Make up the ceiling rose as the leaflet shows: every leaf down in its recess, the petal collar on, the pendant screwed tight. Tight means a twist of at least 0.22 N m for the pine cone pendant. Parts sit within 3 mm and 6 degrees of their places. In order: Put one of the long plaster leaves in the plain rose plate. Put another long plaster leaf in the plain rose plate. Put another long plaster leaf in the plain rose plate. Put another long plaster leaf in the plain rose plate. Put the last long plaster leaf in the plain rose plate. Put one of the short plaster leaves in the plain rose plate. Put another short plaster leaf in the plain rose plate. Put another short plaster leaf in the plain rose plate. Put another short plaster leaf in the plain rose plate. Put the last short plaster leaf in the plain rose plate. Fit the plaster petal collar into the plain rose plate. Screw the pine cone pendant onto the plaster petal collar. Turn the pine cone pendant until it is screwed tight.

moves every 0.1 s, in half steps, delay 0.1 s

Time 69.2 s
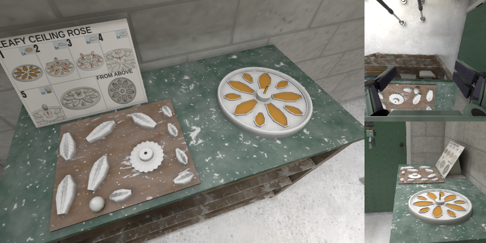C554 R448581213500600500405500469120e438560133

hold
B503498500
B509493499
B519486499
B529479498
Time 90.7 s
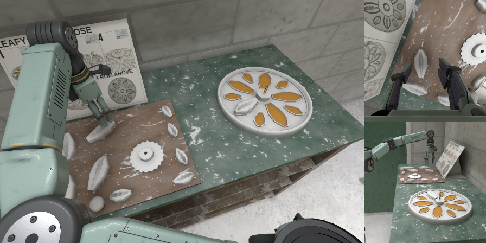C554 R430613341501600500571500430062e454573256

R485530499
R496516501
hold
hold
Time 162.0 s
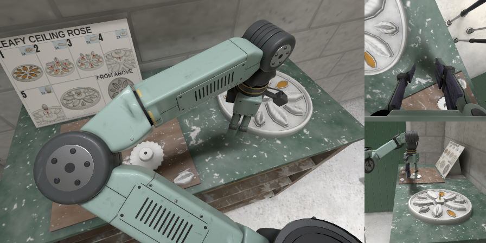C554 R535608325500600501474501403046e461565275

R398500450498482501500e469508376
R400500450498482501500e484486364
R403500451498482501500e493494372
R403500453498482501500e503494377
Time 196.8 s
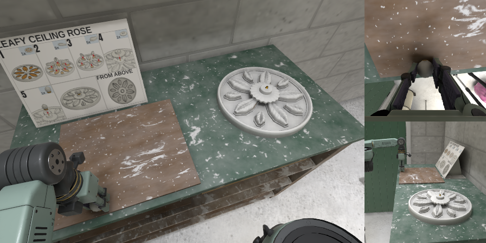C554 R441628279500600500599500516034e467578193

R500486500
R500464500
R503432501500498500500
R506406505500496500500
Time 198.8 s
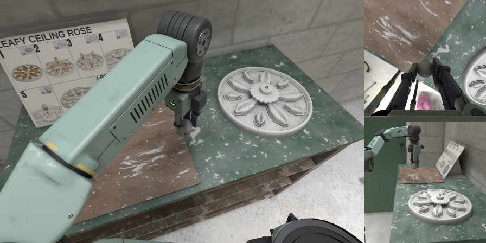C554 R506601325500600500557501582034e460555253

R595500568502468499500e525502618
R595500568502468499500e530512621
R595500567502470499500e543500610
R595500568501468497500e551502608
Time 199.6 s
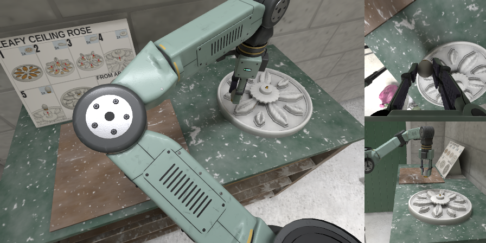C554 R546601353499600499515501599034e481555298

R595502568502468499500e582508581
R595504568502468499500
R590510566502472499500
R585520563502476499500
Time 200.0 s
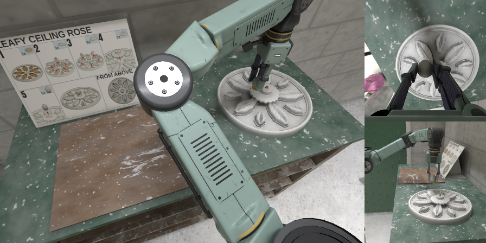C554 R564601365499600499496501600034e494556311

R564530551502484499500
R537536530
R513530515
R502516506
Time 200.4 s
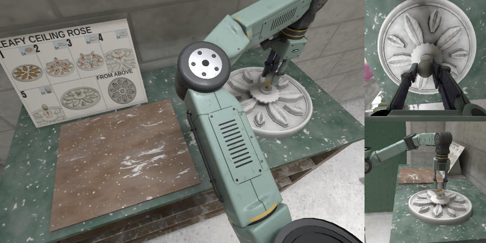C554 R578607375499600499484501599034e509558319

hold
hold
hold
hold
R499510498
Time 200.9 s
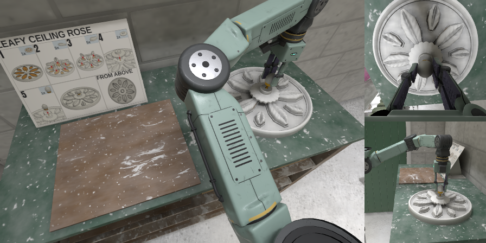C554 R578609376500600500484500599034e509559320

R497520499
R498522501
R500516500
R500508500
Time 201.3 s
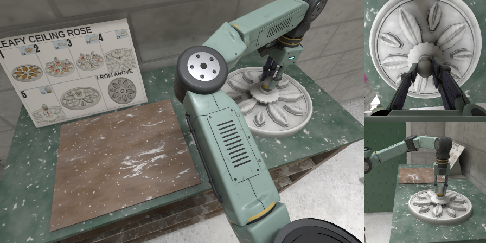C554 R578612376500600500484500599034e508560320

R500504500
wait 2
R500504500500526500500
R500504500500558500500
R500504500500586500500
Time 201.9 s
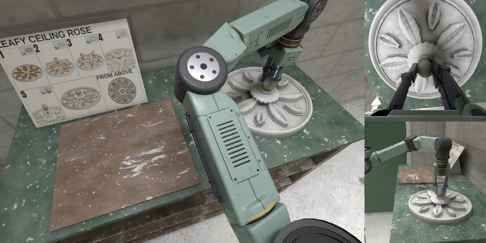C554 R578612376500600500496500600034e508561321

R500504500500604500500
R500504500500614500500
R500504500500614500500e497530509
R500504500500616500500
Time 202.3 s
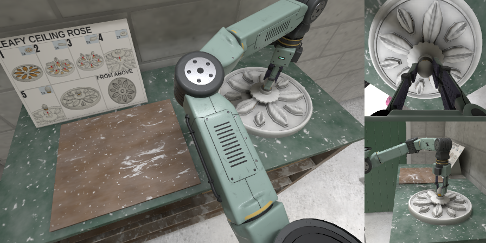C554 R578612376500600500556500583034e507564322

R499504498500616500500
R499504498500614500500
R499504498500616500500
R499504498498616501500
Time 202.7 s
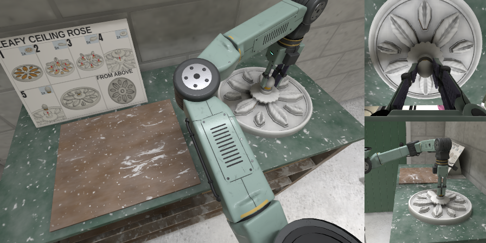C554 R578612376500600501600500505034e507570323

R499504498498614501500
R499504498498614501500e499496498
R499502498500616500500
R499502498500616500500
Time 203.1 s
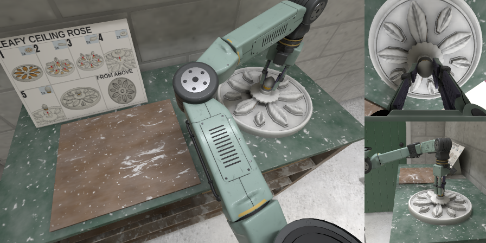C554 R578612376500600500579500439034e507571324

R499502498498614501500
R499502498499614503500e499492496
R497502499501616502500
R497502499500614500500
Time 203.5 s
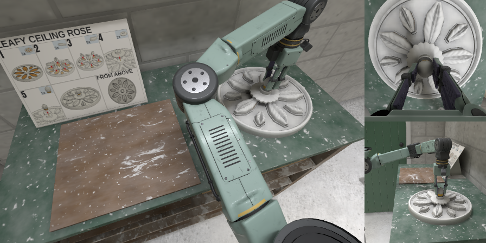C554 R578612376500600500508500400034e507571324

R497502499500616500500
R497502499501614502500e499494498
R498502501501616502500e498484494
R498502501500616500500
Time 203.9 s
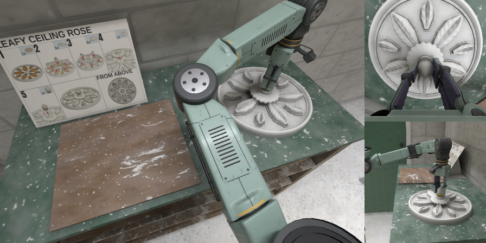C554 R578613376500600500426500433034e507571323

R498502501500616500500
R498502501501616502500e501510504
R498502501501614502500e499488496
R498502501500614500500
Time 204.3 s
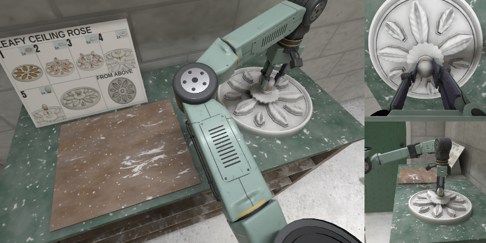C554 R578613376500600500400500510034e507571324

R498502501501606502500
R500502500501570502500
hold
hold
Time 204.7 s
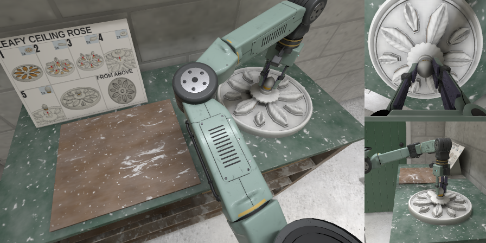C554 R578613376500600500423500564034e507572324

hold
R500502500500500500511
hold
hold
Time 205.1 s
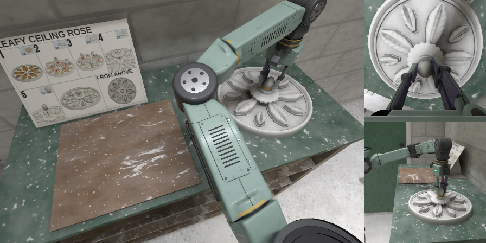C554 R578613376500600500424500565037e507572324

R500500500
hold
hold
R500500500500486500500
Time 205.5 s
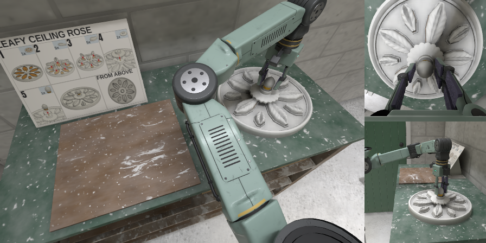C554 R578613376500600500424500565045e507572324

R500500500500460500500
R500500500500432500500
R500500500500408500500
R500500500500394500500
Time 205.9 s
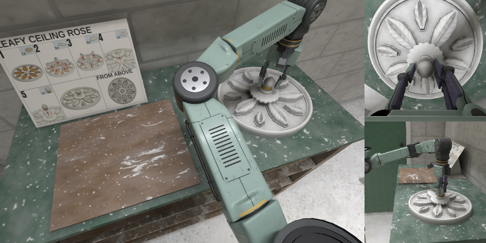C554 R578613376500600500404500527045e507570323

R500500500500390500500
R500500500500392500500
R500500500500388500500
R500500500500392500500
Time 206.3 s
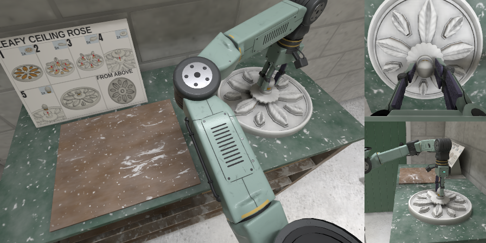C554 R578613376500600500413500450045e507567322

R498498501500388500500
R500500500500392500500e503472491
R500500500500388500500
R500500500500390500500
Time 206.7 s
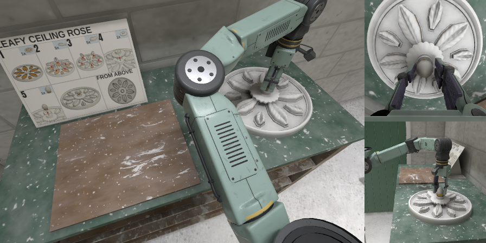C554 R578613376499600500476500403045e508561321

R500500500500390500500e497500499
R500500500502390499500
R500500500502392499500e499496498
R500498500500390500500e498506501
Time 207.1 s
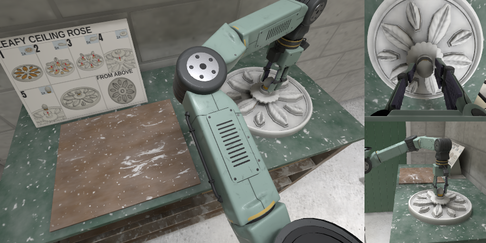C554 R578613376500600500543500410045e508560320

R500500500500388500500
R500502500500390500500e501494497
R500500500500388500500e498504501
R500500500500390500500
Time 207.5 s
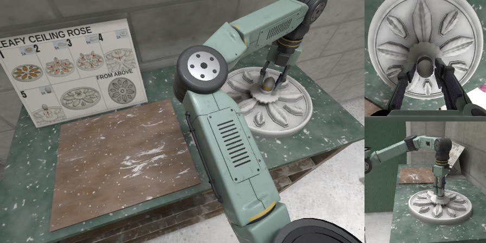C554 R578613376500600500595500468045e508560320

R500500500500388500500e500500500
R500498500500388500500e499508503
R500500500500390500500
R500502500500392500500e500498500
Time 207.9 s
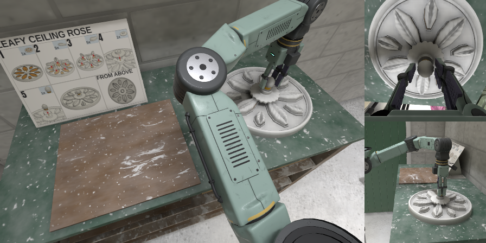C554 R578613376500600500584500555045e508561320

R502500499500392500500e501504502
R500500500500414500500
R500500500500456500500
hold
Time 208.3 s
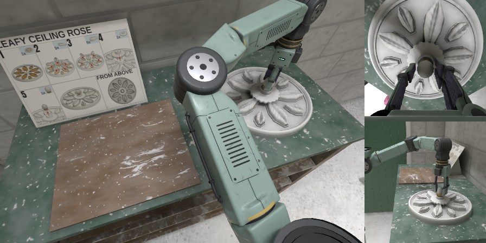C554 R578613376500600500541500591045e508561320

hold
hold
R500500500500500500460
R500500500500500500460
R500500500500500500460
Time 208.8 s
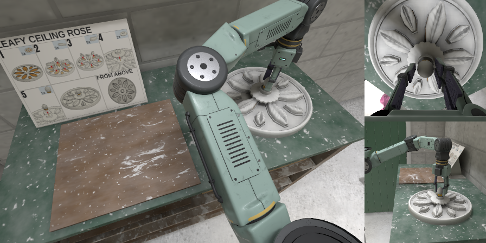C554 R578613376500600500539500592040e508560320

R500500500500502500463
hold
R500500500500500500500
R500500500500514500500
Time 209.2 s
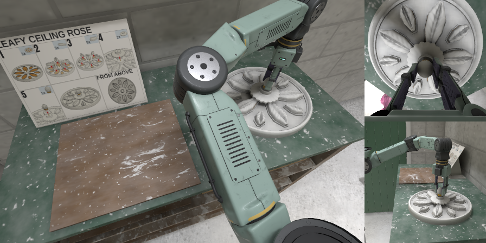C554 R578613376500600500540500592034e508560320

R500500500500540500500
R500500500500568500500
R500500500500592500500
R500500500500604500500
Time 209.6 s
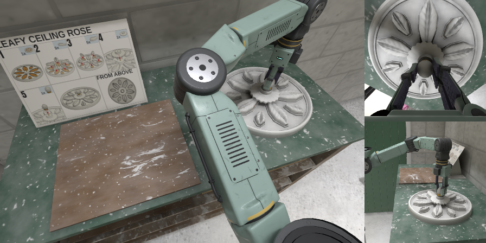C554 R578613376500600500569500572034e507563321

R500500500500608500500
R500500500500612500500
R500500500500612500500
R500500500500612500500e499528509
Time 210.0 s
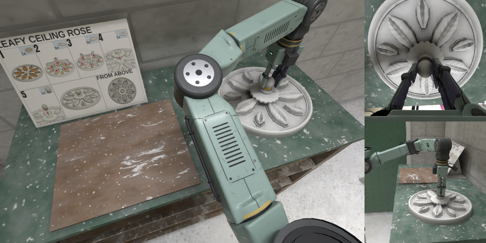C554 R578613376500600500599500512034e507566322

R500500500500612500500
R500500500500612500500
R500500500500610500500
R500500500500612500500e500500500
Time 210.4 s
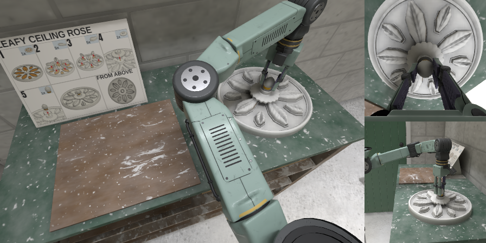C554 R578613376500600500571500430033e507571324

R499500498500612500500e499488496
R499500498500612500500
R499500498500612500500
R499500498500614500500
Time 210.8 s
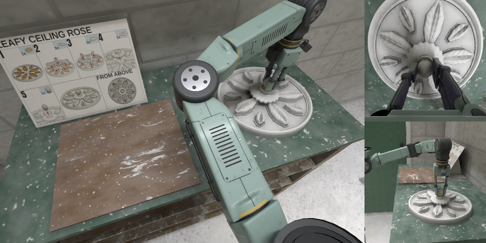C554 R578613376500600500498500400033e507571324

R499500498500612500500e502492499
R499498498500610500500
R499498498501612502500
R499498498501612502500
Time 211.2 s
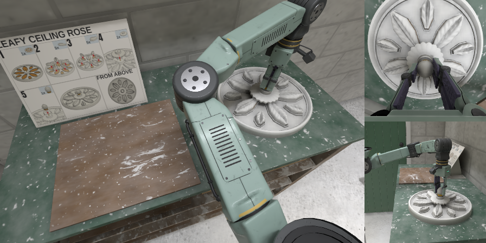C554 R578613376500600500434500425033e507571324

R499498498500614500500e499488496
R499498498500614500500
R499498498500612500500
R499498498500610500500
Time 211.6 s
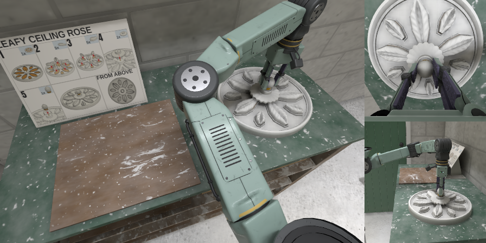C554 R578613376500600500400500506033e507571324

R499498498500612500500
R499498498500588500500
R499498498500544500500
hold
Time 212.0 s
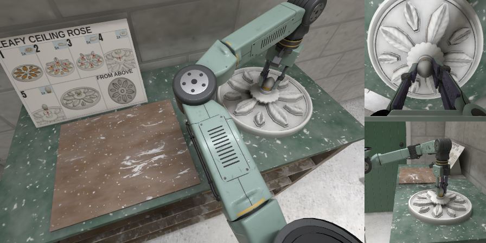C554 R578613376500600500426500567033e507574324

hold
R500498500500500500511
hold
hold
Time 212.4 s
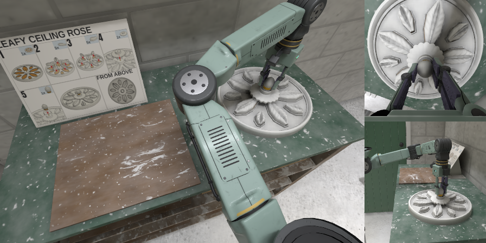C554 R578613376500600500428500569037e507574324

R500500500
R500500500500494500500
R500500500500472500500
R500500500500446500500
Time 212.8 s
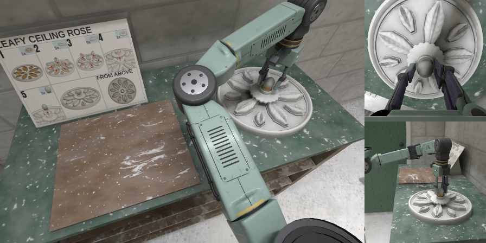C554 R578613376500600500427500568045e507574324

R500500500500418500500
R500500500500398500500
R500500500500390500500
R498500501500390500500
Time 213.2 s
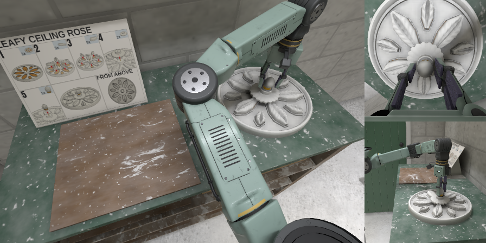C554 R578613376500600500402500521045e507572324

R498500501500388500500e499476492
R500500500500388500500
R500500500500388500500
R500500500499390498500
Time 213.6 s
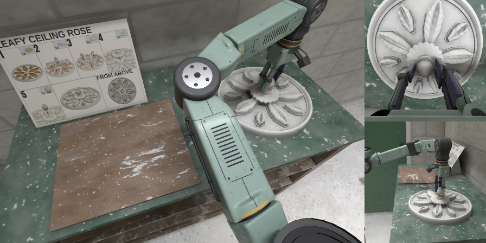C554 R578613376499600500417500444045e507567322

R500500500500386500500
R500498500500390500500
R500500500500390500500
R500500500502388499500
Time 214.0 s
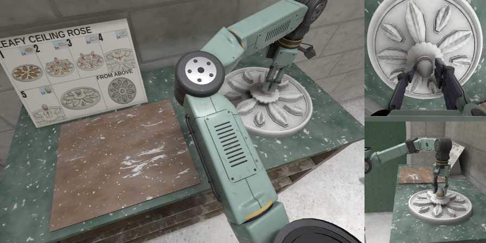C554 R578613376500600500492500400045e508562321

R500500500500388500500e499494498
R500498500500390500500
R500500500500388500500e499494496
R500500500500388500500e498506501
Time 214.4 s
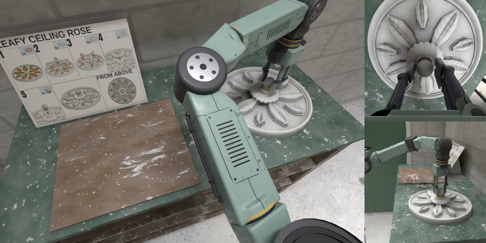C554 R578613376500600500566500425045e508560320

R499500498500388500500
R500502500500388500500e500500500
R500500500500390500500e499508503
R500500500500388500500
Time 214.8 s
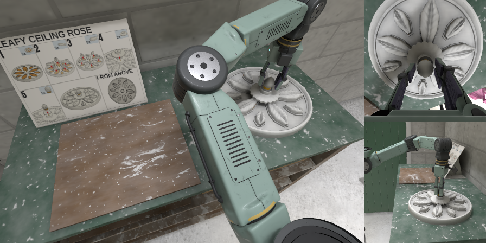C554 R578613376500600500599500485045e508560320

R500500500500386500500e501492497
R500498500500390500500e499504503
R500500500500388500500
R500502500500396500500
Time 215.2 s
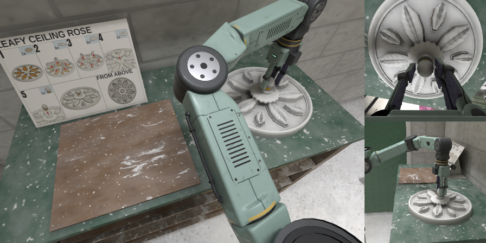C554 R578613376500600500579500561045e508560320

R500500500500432500500
R500498500500474500500
hold
hold
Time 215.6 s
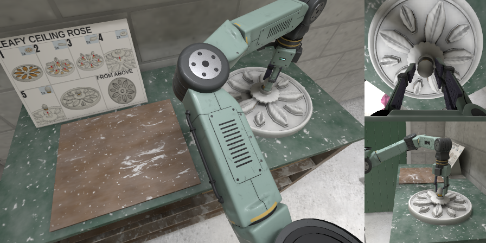C554 R578613376500600500540500592045e508558319

R500500500500502500460
R500500500500502500460
R500500500500500500460
R500500500500500500463
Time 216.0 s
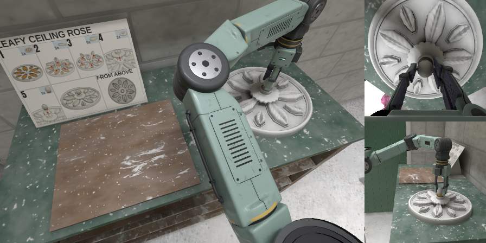C554 R578613376500600500540500592037e508558319

hold
hold
R500500500500504500500
R500500500500526500500
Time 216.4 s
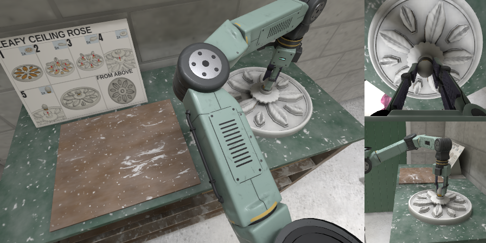C554 R578613376500600500540500592034e508558319

R500500500500554500500
R500500500500582500500e497526509
R500500500500600500500
R499500498500610500500
